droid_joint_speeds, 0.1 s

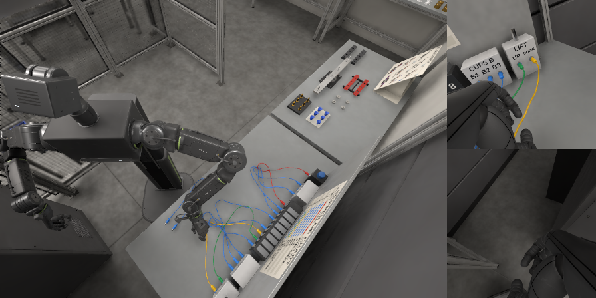R joints -36 57 7 130 52 -60 86, 319 -268 137, -6 71 -71, 63 -52 -58, 10, tips 14 23 91, 14 55 92, 6 37 62, -8 34 55, -18 33 50. L joints 47 77 -100 123 -2 -58 141, 393 333 101, 25 -25 -93, -71 -70 0, 10, tips 15 -24 91, 14 -56 91, 5 -37 62, -8 -34 56, -18 -33 50. Torso joints 933. Base. Camera 477 433 1160, -46 4 -89, 3 100 2

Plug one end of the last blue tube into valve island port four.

[-0.01, 0.00, 0.01, 0.00, 0.01, 0.01, -0.01, 0.87, 0.000, 0.000, 0.000, 0.000, 0.000, 0.000, 0.000, 0.000, 0.000, 0.000, 0.000, 0.000, 0.000, 0.000, 0.000, 0.00, 0.00, 0.00, 0.01, 0.00, -0.01, 0.00, 0.87, 0.000, 0.000, 0.000, 0.000, 0.000, 0.000, 0.000, 0.000, 0.000, 0.000, 0.000, 0.000, 0.000, 0.000, 0.000, 0.000, -0.015, -0.065, -0.51]
